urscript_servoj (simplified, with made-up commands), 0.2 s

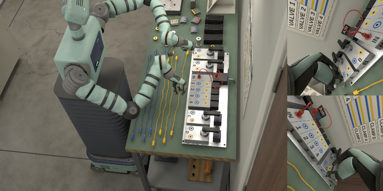R joints 55 18 -47 95 64 -143 106, 511 -82 152, -2 -37 -93, 100 -9 2, 11, tips 13 23 105, 13 56 105, 5 36 62. L joints 75 54 -81 105 70 -106 109, 530 233 151, 2 39 -92, -99 -13 -8, 11, tips 13 -23 104, 13 -56 105, 6 -37 63. Torso joints 330. Base. Camera 687 -1132 1615, -20 56 -80, 98 16 -13
right: servoj([0.9562, 0.3149, -0.8224, 1.6602, 1.1186, -2.5033, 1.8565])
right: rq_move(221)
right: set_thumb([0.013, 0.023, 0.105])
right: set_index([0.013, 0.056, 0.105])
right: set_middle([0.005, 0.036, 0.062])
left: servoj([1.3008, 0.9439, -1.4144, 1.8408, 1.2207, -1.8489, 1.8989])
left: rq_move(221)
left: set_thumb([0.013, -0.023, 0.104])
left: set_index([0.013, -0.056, 0.105])
left: set_middle([0.006, -0.037, 0.063])
set_torso([0.330])
set_base([0.000, 0.000, 0.0000])

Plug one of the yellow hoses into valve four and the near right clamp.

right: servoj([0.8851, 0.4023, -0.8539, 1.7374, 1.1292, -2.5999, 1.8504])
right: set_thumb([0.014, 0.023, 0.105])
right: set_index([0.013, 0.055, 0.105])
left: servoj([1.2764, 0.9837, -1.4701, 1.8865, 1.1784, -1.8811, 1.8421])
set_torso([0.329])
